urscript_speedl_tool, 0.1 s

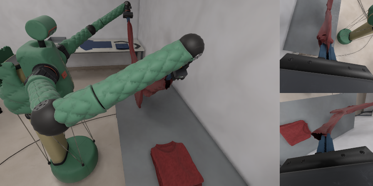R 151 317 581, -12 84 53, -21 -54 81, 3. L -110 296 1746, 14 78 -62, -98 0 -22, 3. Base. Camera 1814, 3 58 81, 100 -5 0

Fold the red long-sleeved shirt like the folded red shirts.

speedl(in_tool([0.021, 0.030, -0.135, -0.07, -0.02, 0.07]), a=5) # right
rq_move(242) # right
speedl(in_tool([0.055, 0.015, -0.061, -0.01, 0.07, -0.01]), a=5) # left
rq_move(245) # left
set_base([0.000, 0.000, 0.00])
